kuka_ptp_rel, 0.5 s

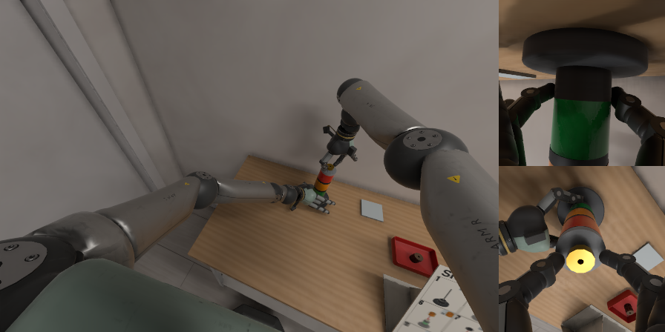R joints 92 -6 -122 20 -79 31 165, 708 -124 233, 0 0 -100, 69 -72 1, 36, tips 0 -27 145, 23 99 132, 0 26 146, -23 102 130. L joints 57 6 -102 51 1 -9 -14, 702 -121 43, 60 -58 -55, 70 72 0, 51, tips 0 36 145, 23 -90 140, 0 -33 146, -23 -79 145. Torso joints 910. Base. Camera 133 25 776, 64 21 -74, 31 -95 0

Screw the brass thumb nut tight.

R: PTP_REL {A1 6.09, A2 4.65, A3 -8.97, A4 17.63, A5 11.38, A6 5.50, A7 -46.92}
R: GRIP(35.4)
R: SET_ring({ring_x 0.0, ring_y 0.9, ring_z -1.2})
L: GRIP(36.3)
